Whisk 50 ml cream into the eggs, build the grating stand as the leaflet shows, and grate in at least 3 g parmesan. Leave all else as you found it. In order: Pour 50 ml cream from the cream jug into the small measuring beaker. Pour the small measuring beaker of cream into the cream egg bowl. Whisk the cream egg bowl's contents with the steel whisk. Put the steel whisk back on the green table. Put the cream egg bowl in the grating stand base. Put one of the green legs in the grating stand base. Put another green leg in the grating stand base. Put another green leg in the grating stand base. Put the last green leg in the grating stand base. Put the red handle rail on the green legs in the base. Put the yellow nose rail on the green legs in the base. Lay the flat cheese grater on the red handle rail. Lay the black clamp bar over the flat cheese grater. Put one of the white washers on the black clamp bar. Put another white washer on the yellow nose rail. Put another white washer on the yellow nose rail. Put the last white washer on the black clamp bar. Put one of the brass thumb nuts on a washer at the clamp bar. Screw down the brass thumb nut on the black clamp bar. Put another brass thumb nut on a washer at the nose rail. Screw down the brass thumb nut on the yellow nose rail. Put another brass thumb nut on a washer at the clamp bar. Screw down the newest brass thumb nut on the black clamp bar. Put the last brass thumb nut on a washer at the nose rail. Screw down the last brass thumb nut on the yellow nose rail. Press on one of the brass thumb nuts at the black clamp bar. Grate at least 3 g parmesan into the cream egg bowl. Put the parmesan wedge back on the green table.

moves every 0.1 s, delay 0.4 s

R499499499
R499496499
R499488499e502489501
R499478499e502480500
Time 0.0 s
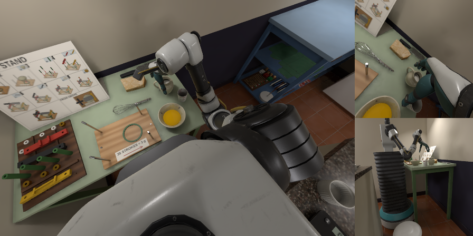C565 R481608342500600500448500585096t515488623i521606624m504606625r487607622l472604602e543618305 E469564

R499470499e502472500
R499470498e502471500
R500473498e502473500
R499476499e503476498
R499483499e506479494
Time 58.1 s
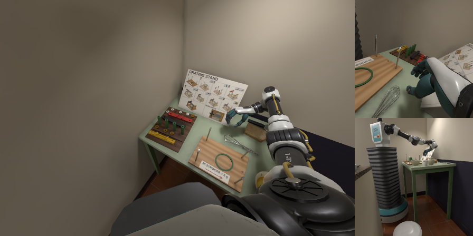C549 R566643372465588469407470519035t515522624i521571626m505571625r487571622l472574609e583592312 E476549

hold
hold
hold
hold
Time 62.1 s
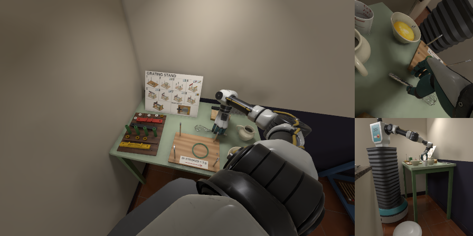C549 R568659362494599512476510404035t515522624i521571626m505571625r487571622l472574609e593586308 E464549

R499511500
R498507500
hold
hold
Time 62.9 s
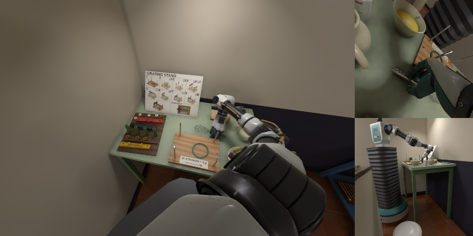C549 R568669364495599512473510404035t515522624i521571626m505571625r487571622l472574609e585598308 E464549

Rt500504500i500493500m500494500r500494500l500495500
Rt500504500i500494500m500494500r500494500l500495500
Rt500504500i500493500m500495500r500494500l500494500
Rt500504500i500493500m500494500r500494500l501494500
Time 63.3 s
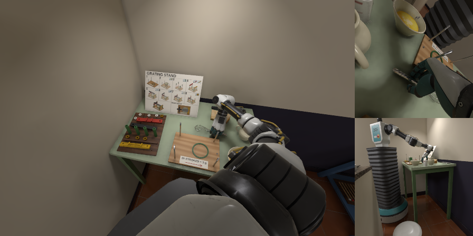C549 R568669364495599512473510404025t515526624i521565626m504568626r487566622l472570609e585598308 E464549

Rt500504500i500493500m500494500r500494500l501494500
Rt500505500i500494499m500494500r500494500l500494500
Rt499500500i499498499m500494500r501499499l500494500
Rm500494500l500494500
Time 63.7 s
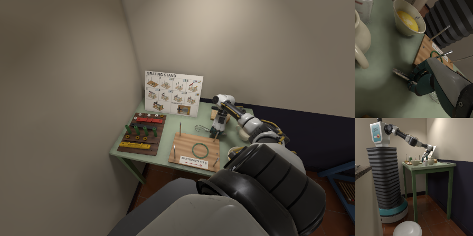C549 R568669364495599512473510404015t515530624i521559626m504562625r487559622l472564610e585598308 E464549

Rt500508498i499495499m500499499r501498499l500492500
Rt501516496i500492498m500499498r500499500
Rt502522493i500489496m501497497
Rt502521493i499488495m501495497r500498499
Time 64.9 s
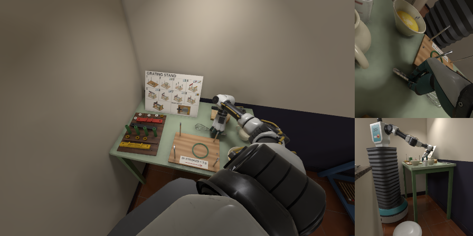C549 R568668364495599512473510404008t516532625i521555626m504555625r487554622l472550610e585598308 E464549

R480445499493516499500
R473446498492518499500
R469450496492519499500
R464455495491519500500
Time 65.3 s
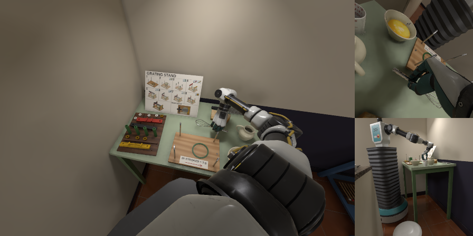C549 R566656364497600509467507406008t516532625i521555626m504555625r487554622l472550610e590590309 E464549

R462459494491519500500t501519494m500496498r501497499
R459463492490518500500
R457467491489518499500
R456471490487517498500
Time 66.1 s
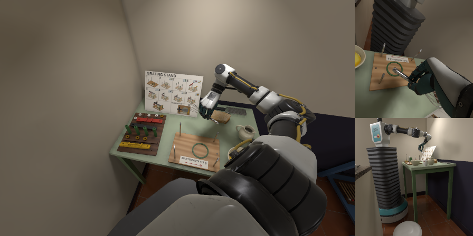C549 R540622359499599484426488434008t516532625i521555626m504555625r488554622l472550610e591577316 E464549

R458485487484512496500
R460487487483512495500
R463490487483512494500
R469492488484513494500
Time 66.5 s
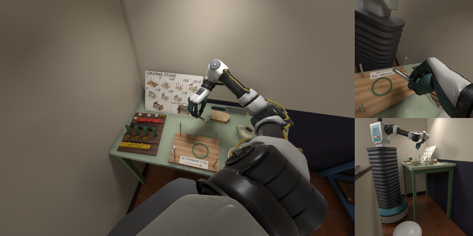C549 R525615355498595468416481449008t516532625i521555626m504555625r488554622l472550610e585584318 E464549

R476494490486512495500
R486496494491509497500
hold
hold
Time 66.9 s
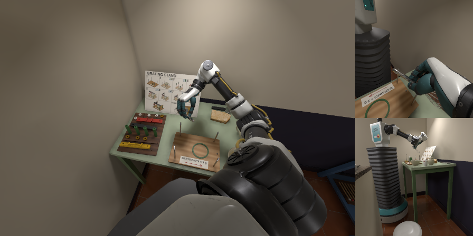C549 R510611349498584446407478469008t516532625i521555626m504555625r488554622l472550610e573595320 E464549

hold
hold
hold
B500500496
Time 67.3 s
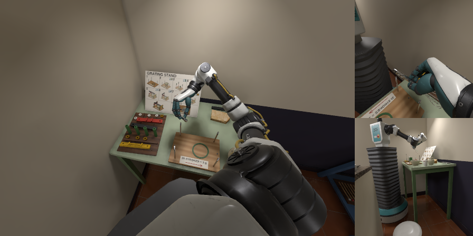C549 R506610348496580440405478478008t516532625i521555626m504555625r488554622l472550610e573596320 E464549

B500500487
Rt500519494m500497499r500497498 B500500477
B500500467
B500500458
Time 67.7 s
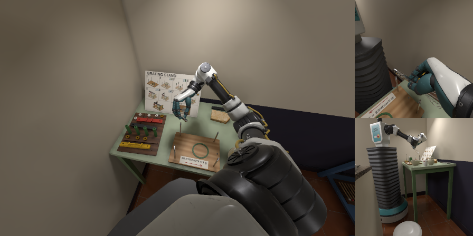C549 R506610347496580440405478478008t516532625i521555626m504555625r488554622l472550610e573596320 E464549

B500500450
Rr500499500 B500500442
B501500434
B501500428
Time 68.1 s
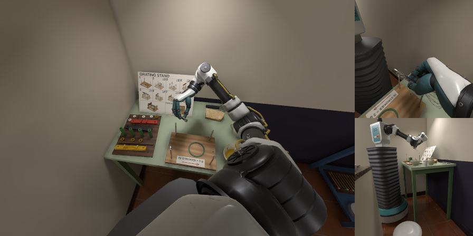C549 R506610348496580440405478478008t515532625i521555626m504556626r488553621l472550610e573596320 E464549

B500500423
B500500419
B500500416
B501500415
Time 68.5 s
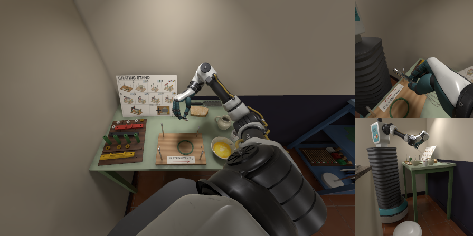C549 R506610348496580440405478478008t515532625i521555626m504556626r488554621l472550610e573596320 E464549

B500500414
B500500413
B500500415
B501500417
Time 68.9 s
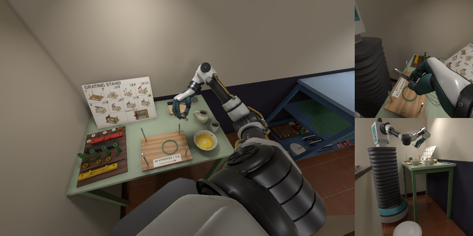C549 R506610348496580440405478478008t515532625i521555626m504556626r488554621l472550610e570596322 E464549

B501500421
B500500428
B500500434
B500500440
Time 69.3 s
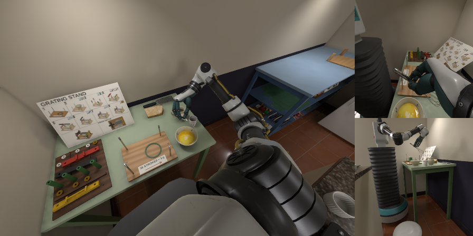C549 R506610348495580440405478478008t515532625i521555626m504556626r488554621l472550610e570596322 E464549

B500500447
B500500456
B500500465
B500500474
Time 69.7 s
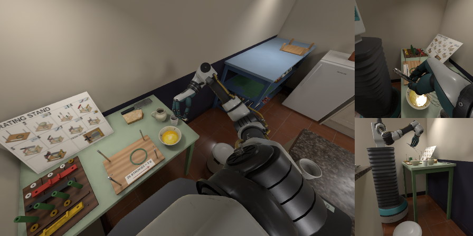C549 R506610348495580440405478478008t515532625i521555626m504556626r488554621l472550610e571596321 E464549

B500500484
hold
hold
hold
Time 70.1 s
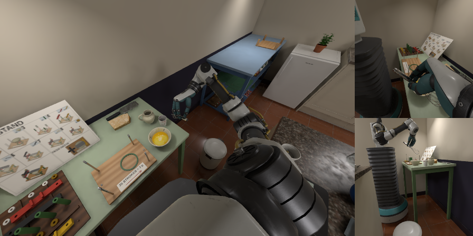C549 R506610348495580440405478478008t515532625i521555626m504556626r488554621l472550610e572596321 E464549

hold
hold
R498498498499501500500
R492498498494505498500
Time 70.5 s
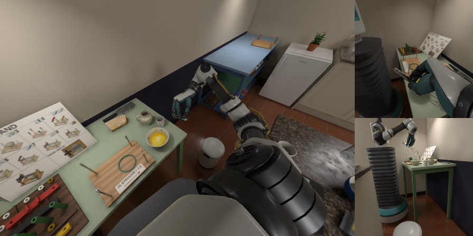C549 R506610348496580440405478478008t515532625i521555626m504556626r488554621l472550610e573596320 E464549

R483499497488509496500
R472499496484512495500
R463499494482512495500
R458499493483513495500
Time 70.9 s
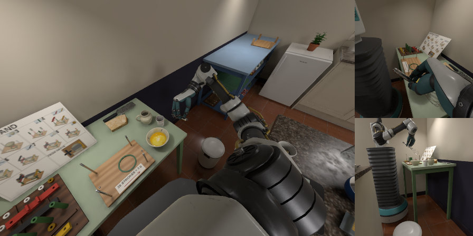C549 R505610347495578438404478481008t515532625i521555626m504556626r488554621l472550610e572596320 E464549

R456499492483513495500
R456499491483513495500
R456500491483513495500
R458502491483513495500
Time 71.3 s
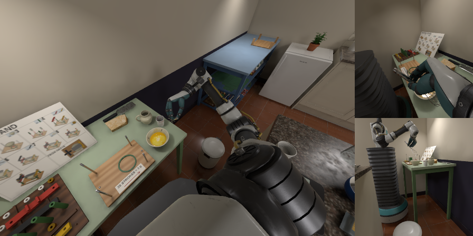C549 R495609346490566425402482497008t515532625i521555626m504556626r488554621l472550610e567601319 E464549

R460504492483513495500
R467507493483513495500
R475510494484512495500
R486508495489508497500t502518494m500496498
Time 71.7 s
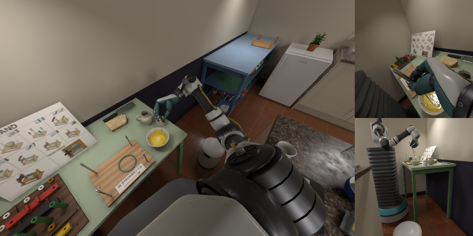C549 R478609342480549415402490517008t515532625i521555626m504556626r488554621l472550610e557609317 E464549

hold
hold
hold
hold
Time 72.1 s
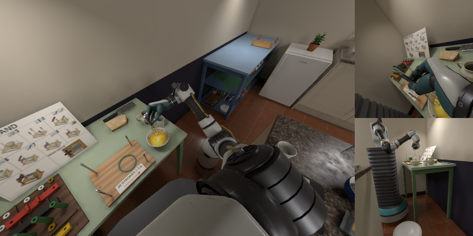C549 R466612340469531410406502533008t515532625i521555626m504556626r488554621l472550610e550616312 E464549

R500510500501500501500
R500522501501500502500
R501532500501500502500
R501533499
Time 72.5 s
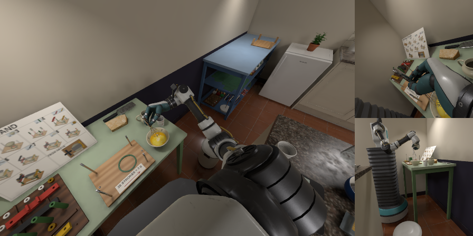C549 R466612340468529410406503534008t515532625i521555626m504556626r488553621l472550610e549617311 E464549

R500532499
R498529500
R493519505500500500500
R487508506
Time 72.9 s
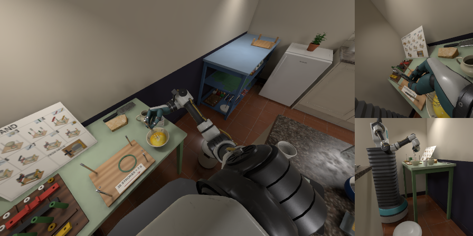C549 R466621341467529410406501534008t515532625i521555626m504556626r488553621l472550610e548618310 E464549

R487500493
R494498476
R514499476
R531498490
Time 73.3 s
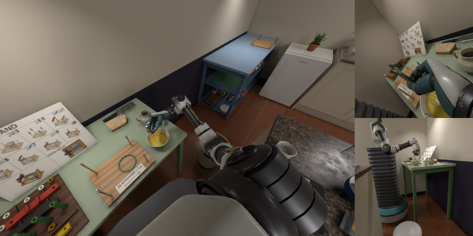C549 R465631342467529410406500534008t515532625i521555626m504556626r488553621l472550610e545620308 E464549

R528498516
R510498532
R482498528
R464499509
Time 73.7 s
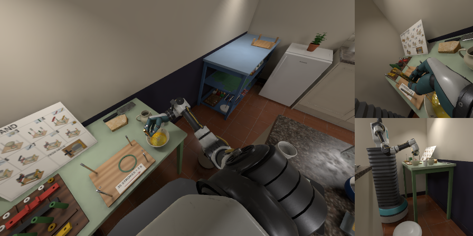C549 R466631336467529410406500534008t515532625i521555626m504556626r488553621l472550610e546623304 E464549

R469499481
R489498465
R519498469
R535498488
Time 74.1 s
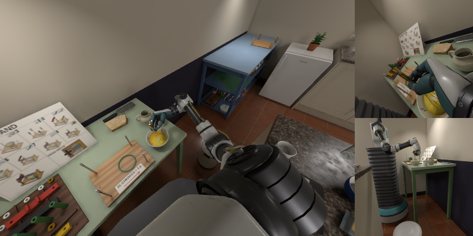C549 R467631345467529410406500535008t515532625i521555626m504556626r488553621l472550610e545618310 E464549

R529499517
R509499534
R480498528
R464498509
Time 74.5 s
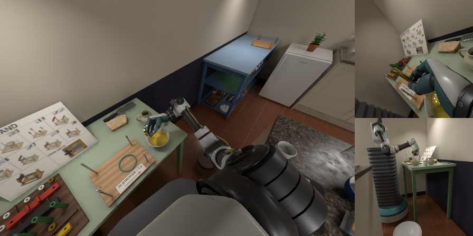C549 R468631336467529410406500534008t515532625i521555626m504555625r488553621l472550610e550622305 E464549

R469499481
R490498465
R519498469
R535497488
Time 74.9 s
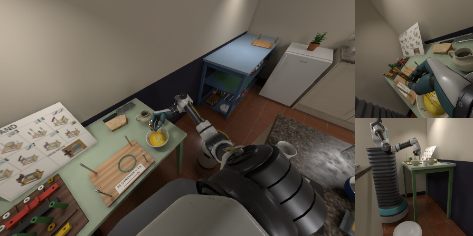C549 R464631345467529410406500534008t515532625i521555626m504556625r488553621l472550610e542619309 E464549

R529499517
R509499533
R481498529
R464499509
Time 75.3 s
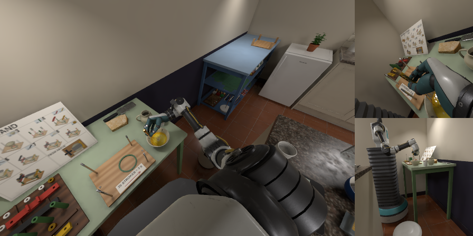C549 R468631336467529410406500534008t515532625i521555626m504555625r488553621l472550610e550622305 E464549

R469499481
R490498464
R519498469
R535498488
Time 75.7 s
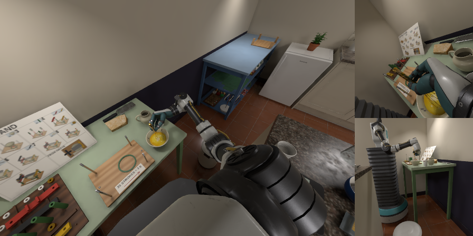C549 R467631345467529410406500535008t515532625i521555626m504555625r488553621l472550610e545618309 E464549

R529499517
R509499533
R481498529
R464499509
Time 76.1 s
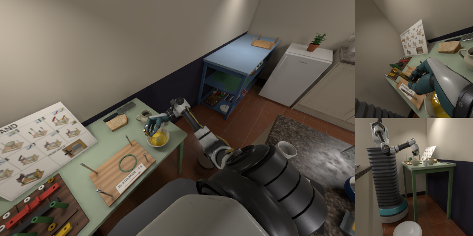C549 R468631336467529410406500534008t515532625i521555626m504555625r488553621l472550610e550622305 E464549

R469499481
R489498464
R519498469
R535497489
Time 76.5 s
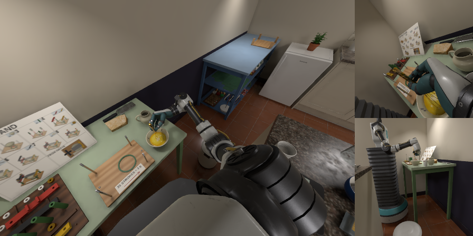C549 R467631345467529410406500535008t515532625i521555626m504555625r488553621l472550610e545618309 E464549

R529499517
R509499533
R480498528
R464499508
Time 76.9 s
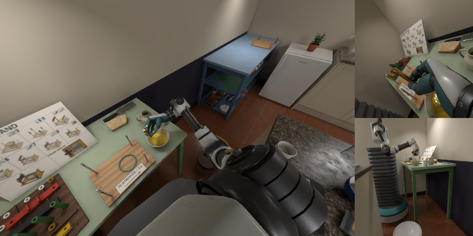C549 R466631336467529410406500534008t515532625i521555626m504555625r488553621l472550610e546623304 E464549

R469499481t501517494
R491498465
R519498469
R535498488
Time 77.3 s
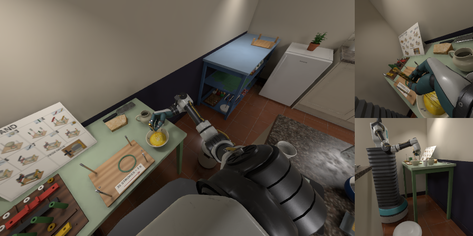C549 R464631345467529410406500534008t515532625i521555626m504555625r488553621l472550610e542619309 E464549

R529499517
R509499534
R480498528
R463499508
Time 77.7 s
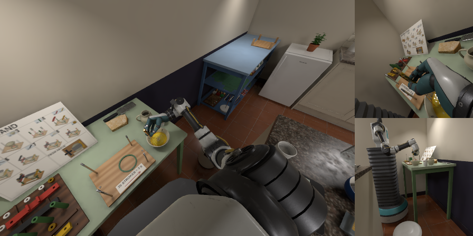C549 R468631336467529410406500534008t515532624i521555626m504555625r488553621l472550610e550622305 E464549

R469499481
R490498465
R519498470
R535497488
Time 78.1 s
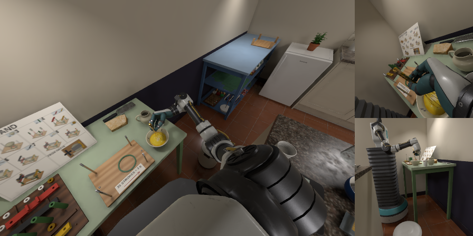C549 R464631345467529410406500534008t515532624i521555626m504555625r488553621l472550610e542619309 E464549

R530499517
R509499533
R480498528
R463498508
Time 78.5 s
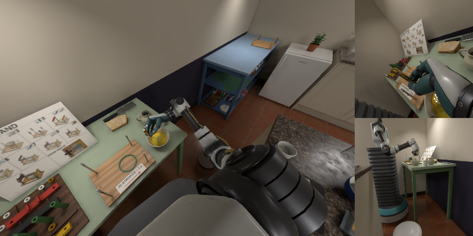C549 R468631337467529410406500534008t515532624i521555626m504555625r488553621l472550610e550622305 E464549

R470499481
R491498465
R519498470
R535498489
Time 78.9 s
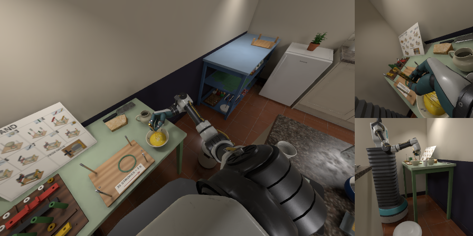C549 R464631345467529410406500534008t515532624i521555626m504555625r488553621l472550610e542619309 E464549

R529499517
R509499533
R480498527
R464499509
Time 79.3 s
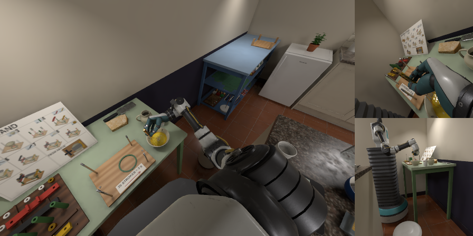C549 R466631336467529410406500534008t515532624i521555626m504555625r488553621l472550610e546623305 E464549

R469499481
R490498465
R519498469
R536498488
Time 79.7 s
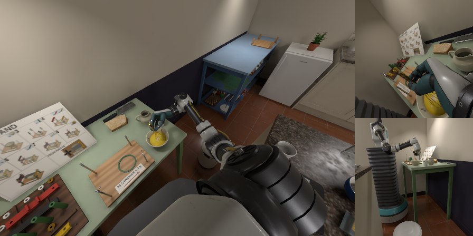C549 R466631345467529410406500535008t515532624i521555626m504555625r488553621l472550610e545618309 E464549

R529499517
R508499533
R480498528
R464498511
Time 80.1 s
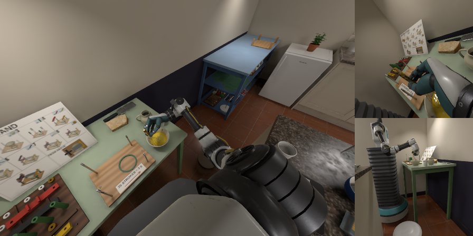C549 R466631336467529410406500534008t515532624i521555626m504555625r488553621l472550610e546623305 E464549

R468498499
R485498496t500517495i499486495m500496498
hold
hold
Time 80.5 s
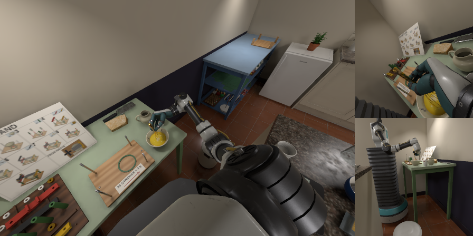C549 R466631345467529410406500534008t515532624i521555626m504555625r488553621l472550610e545619309 E464549

hold
hold
hold
R500498481
